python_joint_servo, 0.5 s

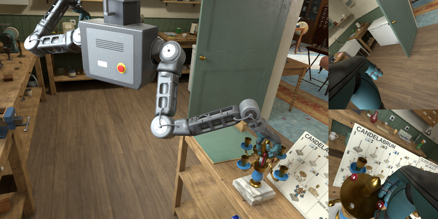R joints -33 6 93 115 38 -79 -1, -21 -727 258, 1 -2 -100, 29 -96 2, 25, tips 15 27 124, 24 67 125, 7 67 125, -10 40 65. L joints -35 69 84 124 90 -102 13, 325 501 572, 0 0 -100, -100 0 0, 96, tips 15 12 123, 21 -106 124, 4 -106 125, -13 -107 122. Torso joints 565. Base. Camera -964 -666 861, 81 36 -46, 43 -90 6
right.servo_j([-0.570, 0.100, 1.629, 2.013, 0.663, -1.384, -0.026])
right.gripper.move(0.025)
right.move_thumb(0.015, 0.027, 0.124)
right.move_index(0.024, 0.067, 0.125)
right.move_middle(0.007, 0.067, 0.125)
right.move_ring(-0.010, 0.040, 0.065)
left.servo_j([-0.619, 1.197, 1.460, 2.159, 1.575, -1.778, 0.221])
left.gripper.move(0.096)
left.move_thumb(0.015, 0.012, 0.123)
left.move_index(0.021, -0.106, 0.124)
left.move_middle(0.004, -0.106, 0.125)
left.move_ring(-0.013, -0.107, 0.122)
torso.move(0.565)
base.move(0.000, 0.000, 0.000)

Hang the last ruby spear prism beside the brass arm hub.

right.servo_j([-0.611, 0.299, 1.639, 2.042, 0.706, -1.557, 0.063])
right.move_index(0.024, 0.066, 0.125)
